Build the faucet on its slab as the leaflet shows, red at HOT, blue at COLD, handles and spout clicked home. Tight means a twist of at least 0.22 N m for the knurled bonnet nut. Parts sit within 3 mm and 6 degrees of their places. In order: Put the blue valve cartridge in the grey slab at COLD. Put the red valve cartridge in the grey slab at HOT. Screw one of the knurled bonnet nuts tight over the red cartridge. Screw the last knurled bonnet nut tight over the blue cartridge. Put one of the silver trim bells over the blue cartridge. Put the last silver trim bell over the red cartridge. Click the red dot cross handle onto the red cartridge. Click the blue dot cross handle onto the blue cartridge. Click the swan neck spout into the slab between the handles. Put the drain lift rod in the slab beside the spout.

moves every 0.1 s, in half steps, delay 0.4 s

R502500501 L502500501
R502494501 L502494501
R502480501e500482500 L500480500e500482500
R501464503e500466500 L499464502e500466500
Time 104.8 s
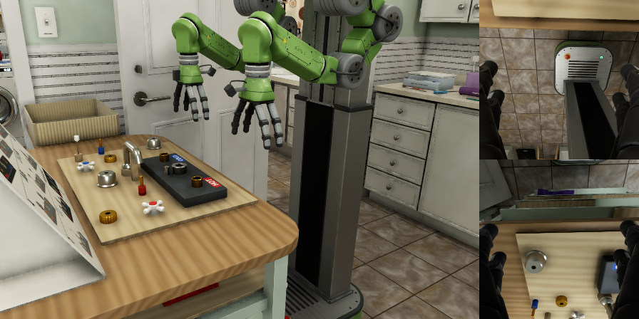C520 R461571555500600500554500416126t518426647i518574647m482574647r482426647e512536606 L512571489500600500446500584126t518574647i518426647m482426647r482574647e573534527

R499450502e500452500 L501450503e498458499
R500448500e500448500 L502448501e498456499
R502452501e500452500 L502452501e500454500
R502456501e500458500 L502456501e500456500
R502460501e500462500 L502460501e502458501
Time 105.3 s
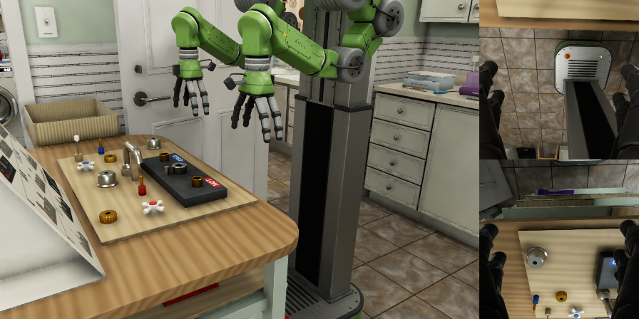C520 R461564555500600500554500416126t518426647i518574647m482574647r482426647e512530606 L511564489500600500446500584126t518574647i518426647m482426647r482574647e573528527

R502472501e500470500 L500472500e503464503
hold
hold
hold
hold
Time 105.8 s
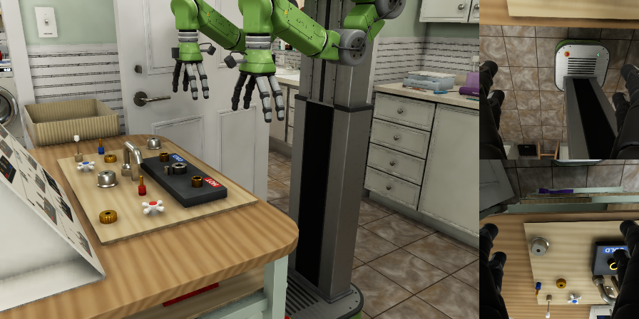C520 R462553555500600500554500416126t518426647i518574647m482574647r482426647e512518606 L512553489500600500446500584126t518574647i518426647m482426647r482574647e573517527

hold
R481506494500492500500t500504500i500496500m500496500r500504500
R458514486500484500500t500509500i500491500m500491500r500509500
R432524477500474500500t500512500i500489500m500489500r500511500
R411532470500464500500t500510500i500489500m500489500r500511500
R394538465499458502500t500507500i500489500m500489500r500511500e427504446
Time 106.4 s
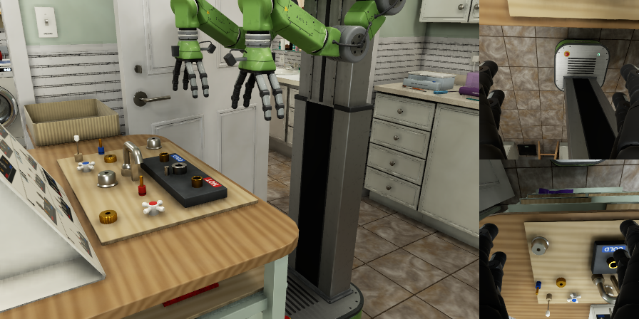C520 R461553555500600500554500416126t518426647i518574647m482574647r482426647e512518606 L511553489500600500446500584126t518574647i518426647m482426647r482574647e573516527

R385540460497456501500t500505500i500489500m500489500r500511500
R383540459497454501500t500505500i500489500m500489500r500511500
R382540461497452503500t500506500i500489500m500489500r500511500
R382540461497452503500t500507500i500489500m500489500r500511500
R385540460497454503500t500508500i500489500m500489500r500511500
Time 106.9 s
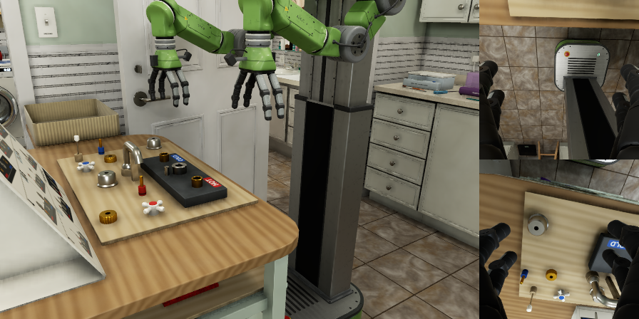C520 R442560548501600501574500433102t518441647i518559647m482559647r482441647e499520595 L512553489500600500446500584126t518574647i518426647m482426647r482574647e573516527

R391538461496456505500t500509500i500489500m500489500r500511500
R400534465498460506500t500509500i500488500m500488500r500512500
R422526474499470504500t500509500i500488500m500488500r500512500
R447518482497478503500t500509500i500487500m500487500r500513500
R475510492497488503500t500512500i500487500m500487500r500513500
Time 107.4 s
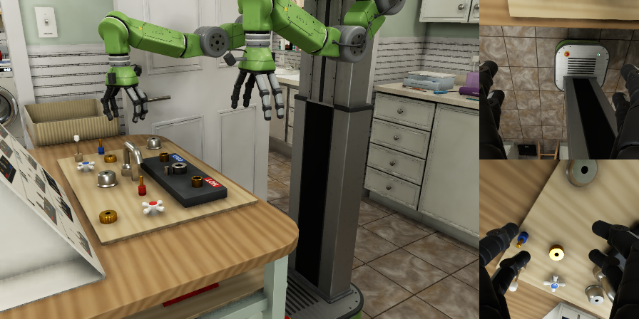C520 R411572537502600501595498470076t518450647i518542647m482542647r482458647e474518580 L511553489500600500446500584126t518574647i518426647m482426647r482574647e573516527

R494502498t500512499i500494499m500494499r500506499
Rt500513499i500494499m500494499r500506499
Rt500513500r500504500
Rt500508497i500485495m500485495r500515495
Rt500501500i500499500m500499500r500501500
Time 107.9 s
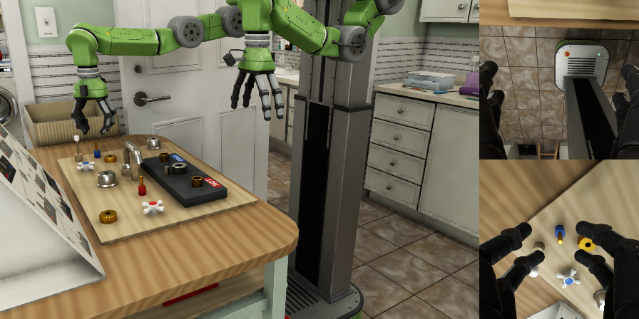C520 R393578530501600500600499494039t518468647i518522647m482522647r482478647e458510572 L511553489500600500446500584126t518574647i518426647m482426647r482574647e573516528

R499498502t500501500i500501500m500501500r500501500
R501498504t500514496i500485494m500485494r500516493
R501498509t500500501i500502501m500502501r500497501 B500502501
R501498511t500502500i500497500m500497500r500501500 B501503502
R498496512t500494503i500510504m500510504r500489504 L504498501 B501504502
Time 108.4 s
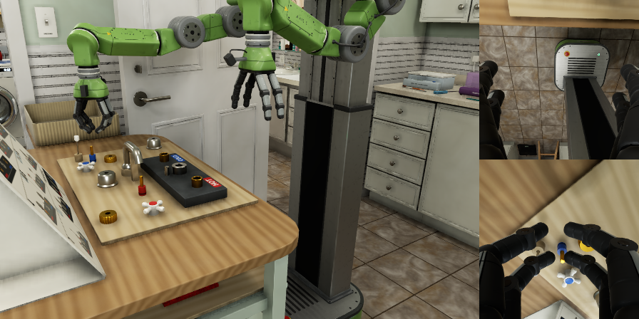C520 R393578530500600500600500494018t518480645i518514645m482514645r482487645e458511572 L511553489500600500446500584126t518574647i518426647m482426647r482574647e573516528

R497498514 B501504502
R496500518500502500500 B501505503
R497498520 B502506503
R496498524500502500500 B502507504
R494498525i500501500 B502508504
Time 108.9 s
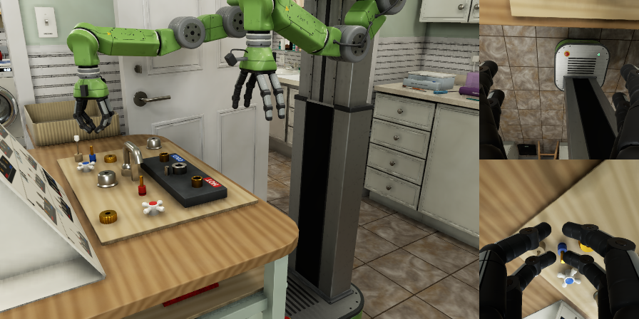C520 R393578531500600500600500495012t518484646i518512645m482512645r482488645e458511571 L512553488500600500446500584126t518574647i518426647m482426647r482574647e574516527

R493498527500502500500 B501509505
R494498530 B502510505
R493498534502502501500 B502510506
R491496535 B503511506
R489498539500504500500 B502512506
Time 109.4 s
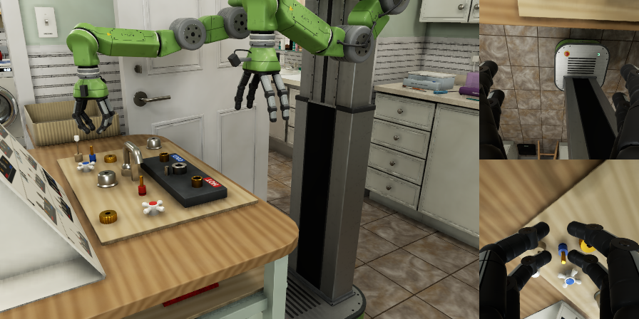C520 R393578531500600500600500494019t518482647i518517646m482517647r482483646e460512569 L515553484500600500444500583126t518574647i518426647m482426647r482574647e576516523

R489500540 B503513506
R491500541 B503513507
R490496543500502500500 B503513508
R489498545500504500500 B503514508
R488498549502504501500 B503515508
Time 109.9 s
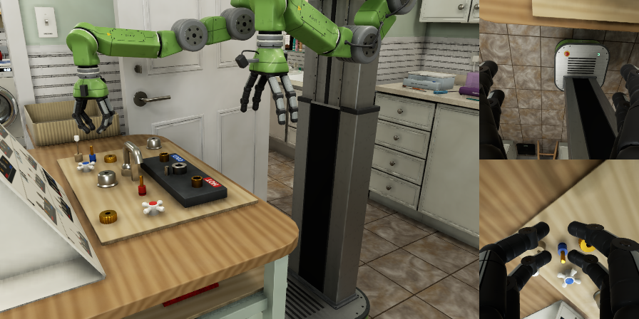C520 R393578531500600500600500494019t518482647i518517646m482517647r482483646e462513566 L519553477500600500443500582126t518574647i518426647m482426647r482574647e580516518

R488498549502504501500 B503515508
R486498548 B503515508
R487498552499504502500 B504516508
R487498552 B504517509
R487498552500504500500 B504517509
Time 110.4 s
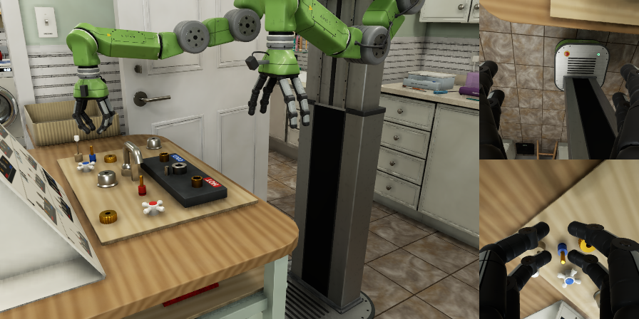C520 R393578531500600500600500494019t518482647i518517646m482517647r482483646e464514562 L524553469500600500440500580126t518574647i518426647m482426647r482574647e584516511

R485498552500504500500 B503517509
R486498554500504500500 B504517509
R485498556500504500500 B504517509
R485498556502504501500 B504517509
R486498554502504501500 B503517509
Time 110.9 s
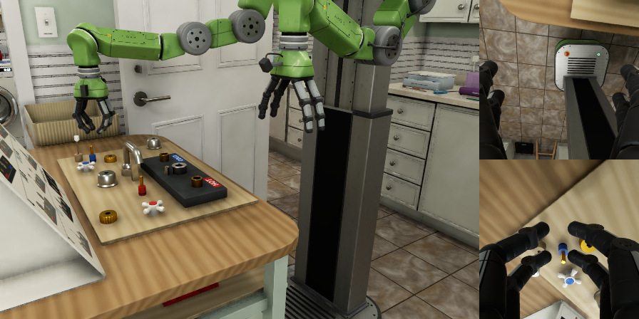C520 R393578531500600500600500494019t518482647i518517646m482517647r482483646e466514557 L531553460500600500438500578126t518574647i518426647m482426647r482574647e589516504

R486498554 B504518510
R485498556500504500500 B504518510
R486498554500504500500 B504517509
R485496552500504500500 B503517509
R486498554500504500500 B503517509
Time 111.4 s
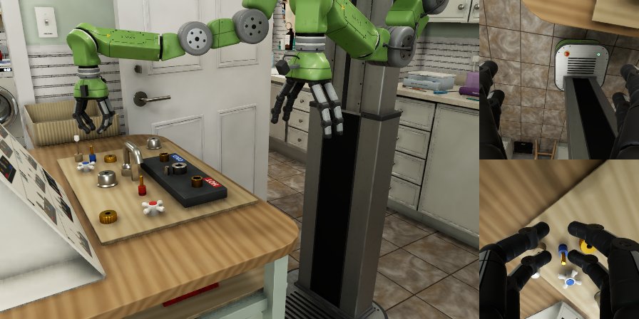C520 R393578531500600500600500494019t518482647i518517646m482517647r482483646e468514551 L538553451500600500435500576126t518574647i518426647m482426647r482574647e595516496

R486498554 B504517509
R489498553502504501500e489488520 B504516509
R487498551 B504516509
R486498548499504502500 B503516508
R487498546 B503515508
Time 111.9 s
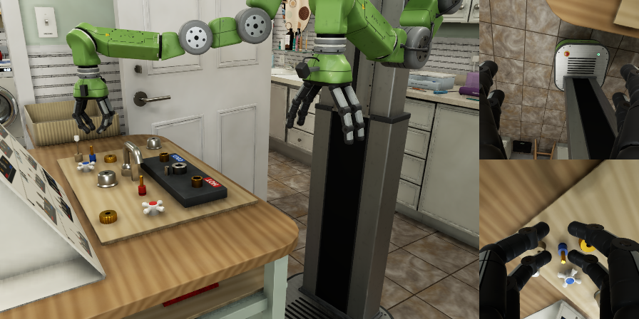C520 R393578531501600500600499494019t518482647i518517646m482517647r482483646e469513546 L545553442500600500433500574126t518574647i518426647m482426647r482574647e600516490

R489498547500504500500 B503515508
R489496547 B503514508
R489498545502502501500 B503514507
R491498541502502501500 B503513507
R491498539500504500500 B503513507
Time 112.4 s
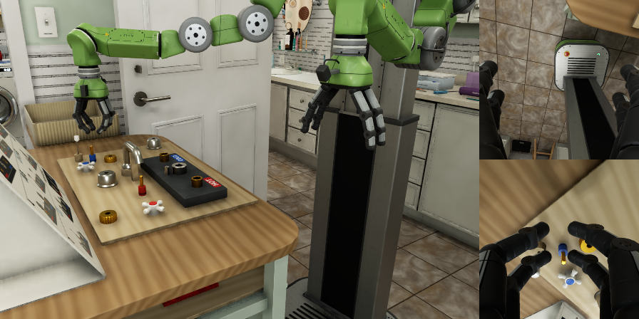C520 R393579531500600499600500494019t518482647i518517646m482517647r482483646e470511541 L552553434500600500431500572126t518574647i518426647m482426647r482574647e606516483

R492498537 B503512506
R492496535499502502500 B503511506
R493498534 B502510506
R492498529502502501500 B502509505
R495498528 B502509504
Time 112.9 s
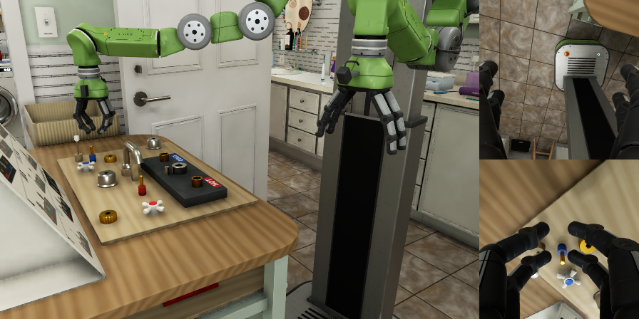C520 R393579531501600500600499494019t518482647i518517646m482517647r482483646e469509537 L559553427500600500429500570126t518574647i518426647m482426647r482574647e611516478

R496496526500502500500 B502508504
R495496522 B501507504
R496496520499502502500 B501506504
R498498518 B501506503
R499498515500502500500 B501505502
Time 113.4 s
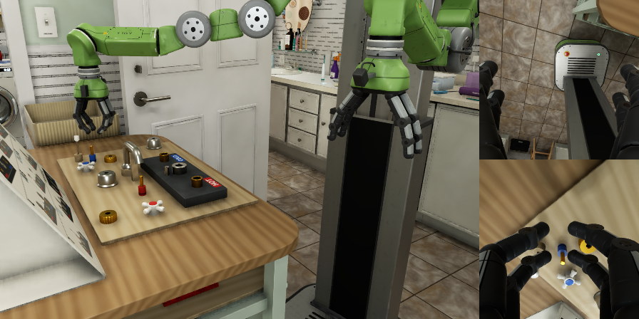C520 R393578531500600500600500494019t518482647i518517646m482517647r482483646e470507534 L564553422500600500427500569126t518574647i518426647m482426647r482574647e615516474

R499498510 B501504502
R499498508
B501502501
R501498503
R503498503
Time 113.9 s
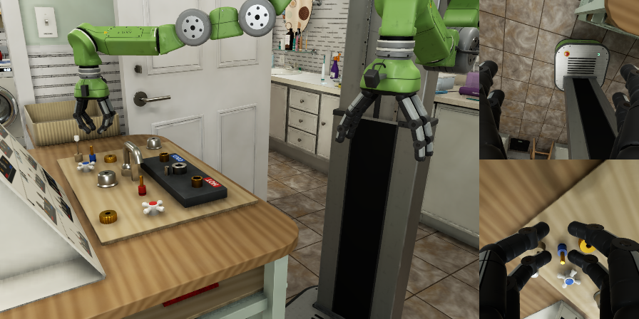C520 R393578531500600500600500494019t518482647i518517646m482517647r482483646e470506532 L567553419500600500426500568126t518574647i518426647m482426647r482574647e617516471

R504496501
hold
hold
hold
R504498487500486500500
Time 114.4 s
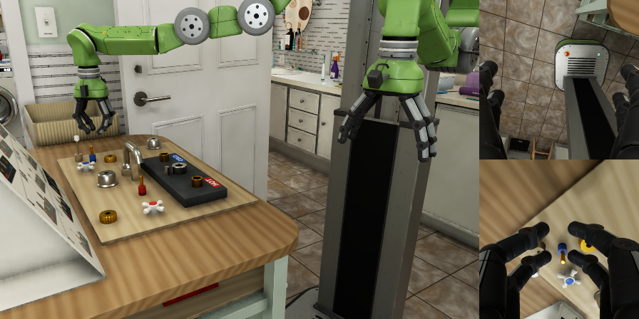C520 R393578531500600500600500494019t518482647i518517646m482517647r482483646e470506531 L567553418500600500426500567126t518574647i518426647m482426647r482574647e618516471

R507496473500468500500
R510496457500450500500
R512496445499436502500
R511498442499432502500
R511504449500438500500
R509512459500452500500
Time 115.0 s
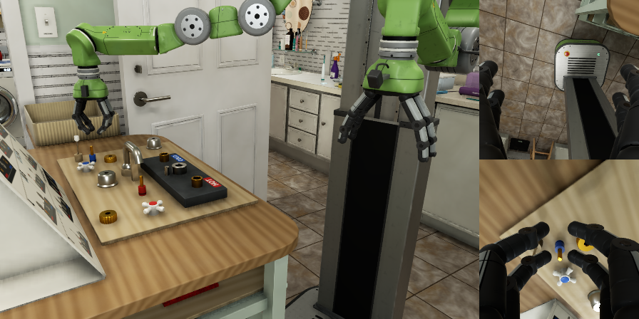C520 R393578528500600500600500505019t518482647i518517646m482517647r482483646e470505530 L567553418500600500426500567126t518574647i518426647m482426647r482574647e618516471

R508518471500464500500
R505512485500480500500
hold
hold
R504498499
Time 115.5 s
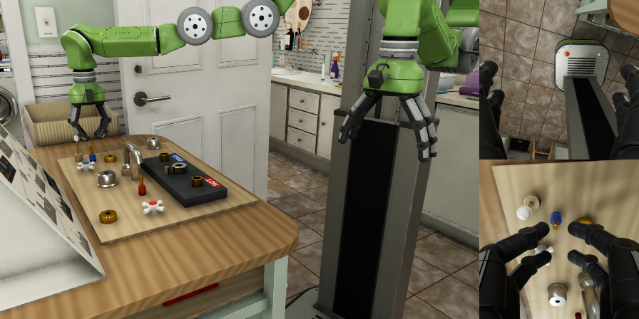C520 R395580515500600500583500556019t518482647i518517646m482517647r482483646e471506524 L567553418500600500426500567126t518574647i518426647m482426647r482574647e618516471

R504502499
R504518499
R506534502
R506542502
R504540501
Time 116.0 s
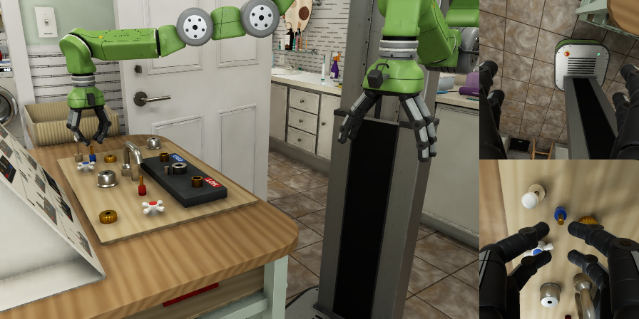C520 R396582513500600500578500563019t518482647i518517646m482517647r482483646e471506523 L567553418500600500426500567126t518574647i518426647m482426647r482574647e618516471

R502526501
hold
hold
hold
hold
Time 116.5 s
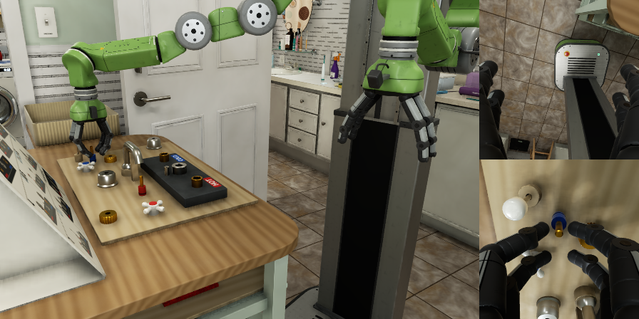C520 R396591513501600500578499563019t518482647i518517646m482517647r482483646e470508523 L567553418500600500426500567126t518574647i518426647m482426647r482574647e618516471

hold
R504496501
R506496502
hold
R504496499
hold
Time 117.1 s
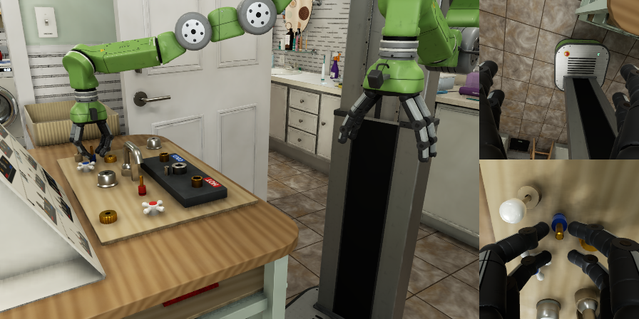C520 R396591513500600500578500563019t518482647i518517646m482517647r482483646e470508523 L567553418500600500426500567126t518574647i518426647m482426647r482574647e618516471

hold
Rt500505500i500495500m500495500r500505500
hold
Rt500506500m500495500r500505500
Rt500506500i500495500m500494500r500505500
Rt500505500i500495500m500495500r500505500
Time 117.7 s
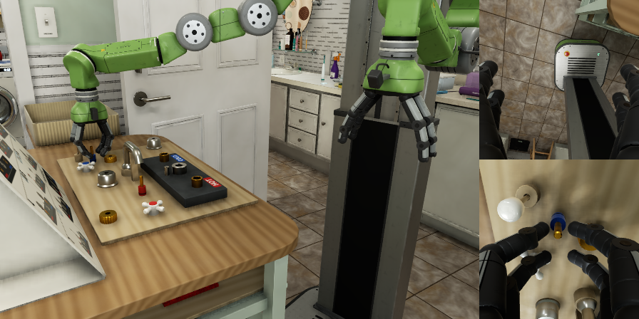C520 R397591513500600500578500563019t518482647i518517646m482517647r482483646e471509523 L567553418500600500426500567126t518574647i518426647m482426647r482574647e618516471

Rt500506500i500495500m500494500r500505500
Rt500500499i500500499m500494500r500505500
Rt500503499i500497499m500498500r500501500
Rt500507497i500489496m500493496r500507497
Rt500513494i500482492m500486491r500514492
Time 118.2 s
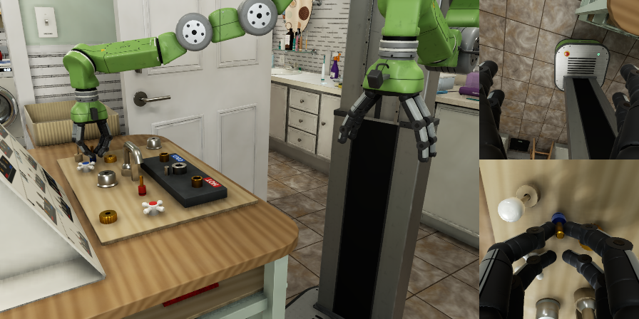C520 R396591513500600500578500563005t518490647i518512647m482509647r482490647e471509523 L567553418500600500426500567126t518574647i518426647m482426647r482574647e618516471

Rt500515492i500478489m500482489r500519489
Rm500483491r500518491
R502484501t500514493r500517491
R502464501i500479490
R510448501499502502500
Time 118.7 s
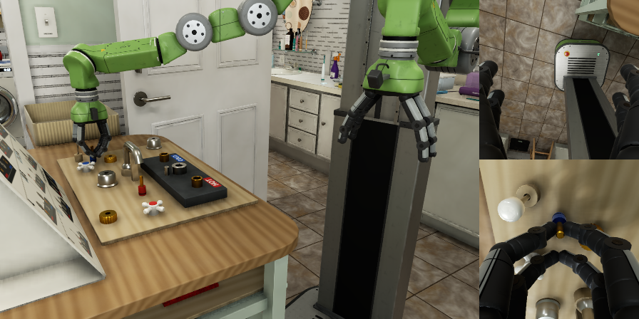C520 R396591513500600500578500563003t518492647i518511647m482505645r482494646e471509523 L567553418500600500426500567126t518574647i518426647m482426647r482574647e618516471

R525442500500508500500
R547442499500516500500
R568446497500524500500
R590460494501532498500
R608474487501540498500
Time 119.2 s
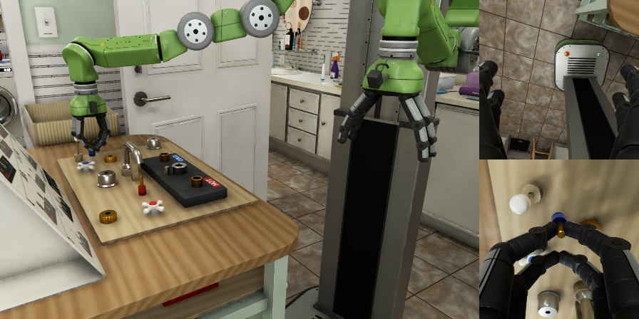C520 R397585513500600500578500562002t518493646i518510647m482505645r482494645e473509523 L567553418500600500426500567126t518574647i518426647m482426647r482574647e618516471

R622488475501546498500
R631498461499552497500e610528499 Le498502499
R623506453499550496500
R610512448501546496500
R587518453501536496500
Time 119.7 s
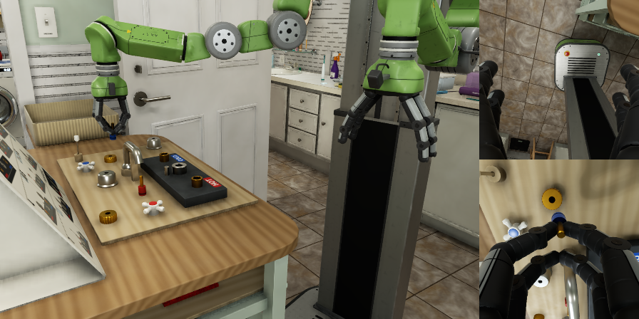C520 R418573511498600500593501538002t518493646i518510647m482505645r482494645e499518524 L567553418500600500426500567126t518574647i518426647m482426647r482574647e618516471

R560520465499526497500
R536518480499516497500
R515510492
R504502499
hold
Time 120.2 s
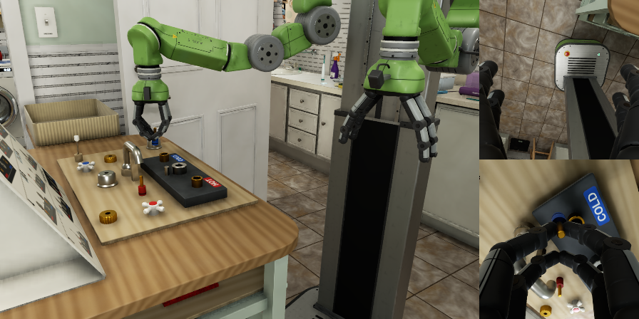C520 R446575500499600501600501500002t518493646i518510647m482505645r482494645e519524524 L568553418500600500426500567126t518574647i518426647m482426647r482574647e617516470

hold
R504502499
R504504499
R502506501
R502508501
